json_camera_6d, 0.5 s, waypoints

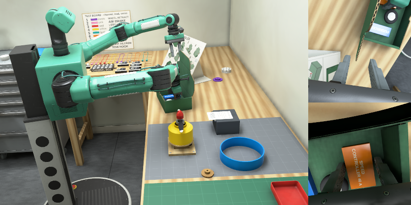R 139 6 1753, 21 87 45, 19 42 -89, 57. L 137 -296 1859, 15 96 25, -95 21 -23, 36. Base. Camera 809, -7 -89 -44
{"right": {"position": [0.139, 0.006, 1.753], "rotation": [0.961, -0.267, 0.077, 0.187, 0.416, -0.890], "gripper": 0.057}, "left": {"position": [0.137, -0.296, 1.859], "rotation": [0.268, 0.209, -0.940, -0.952, 0.207, -0.226], "gripper": 0.036}, "base": [0.000, 0.000, 0.000]}

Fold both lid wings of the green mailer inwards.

{"right": {"position": [0.134, -0.055, 1.721], "rotation": [0.964, -0.256, 0.073, 0.179, 0.418, -0.891], "gripper": 0.052}, "left": {"position": [0.136, -0.296, 1.860], "rotation": [0.269, 0.209, -0.940, -0.952, 0.207, -0.226], "gripper": 0.036}, "base": [0.000, 0.000, 0.000]}
